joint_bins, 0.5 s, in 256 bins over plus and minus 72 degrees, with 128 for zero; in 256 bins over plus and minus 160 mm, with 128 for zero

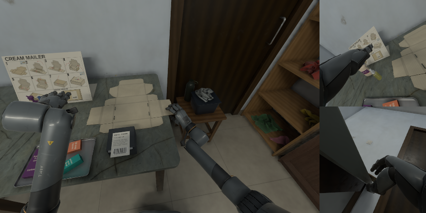R joints 14 17 -32 65 -1 35 23, 645 -61 746, 70 57 -42, 33 27 91, 42, tips 17 24 124, 27 83 125, 6 82 124, -16 80 121. L joints -3 20 5 138 -6 -89 31, 477 390 935, 25 15 -96, -83 -48 -29, 27, tips 58 -103 74, 33 -140 100, 6 -153 101, -22 -144 97. Torso joints 581. Base. Head 0 46. Camera 131 0 1337, 70 0 -72, 0 -100 0

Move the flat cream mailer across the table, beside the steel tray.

128 128 128 130 128 126 129 104 128 130 128 128 128 128 128 128 128 128 128 128 128 128 128 128 128 128 128 73 128 128 128 128 128 128 128 128 128 128 128 128 128 128 128 128 128 128
